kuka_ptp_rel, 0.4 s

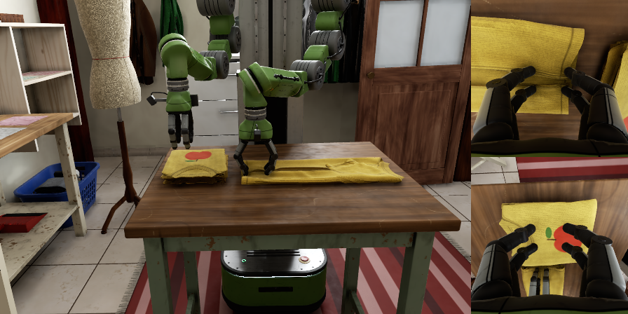R joints 15 -33 84 57 127 139 -68, 433 -291 876, 0 0 -100, -100 0 0, 42, tips 18 -29 146, 18 29 147, -18 29 147, -18 -29 146. L joints -36 6 42 53 136 125 -98, 465 -79 798, 0 0 -100, 0 -100 0, 44, tips 18 30 146, 18 -30 147, -18 -31 147, -18 29 147. Torso joints 690. Base. Camera 1450 -105 1182, -94 -3 -33, -2 100 -3

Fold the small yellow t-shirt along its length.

R: GRIP(41.9)
L: PTP_REL {A1 0.50, A2 -1.00, A3 0.59, A4 0.62, A5 -0.20, A6 0.33, A7 -0.70}
L: GRIP(31.6)
L: SET_thumb({thumb_x 0.0, thumb_y -5.3, thumb_z 0.0})
L: SET_index({index_x 0.0, index_y 6.4, index_z -0.3})
L: SET_middle({middle_x 0.0, middle_y 5.6, middle_z -0.1})
L: SET_ring({ring_x 0.0, ring_y -7.1, ring_z -0.5})
